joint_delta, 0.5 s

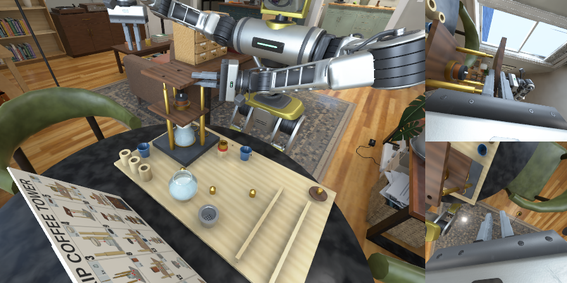R joints 127 69 -101 99 -73 111 -9, 386 -369 1104, 0 0 -100, 66 -75 0, 17. L joints 107 27 -121 136 -27 -55 33, 379 -82 1066, 56 -83 0, 0 0 100, 10. Torso joints 377. Base. Camera 792 312 1296, -61 -47 -64, -64 77 4

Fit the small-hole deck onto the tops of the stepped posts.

L478500494495477495499490 B500500500
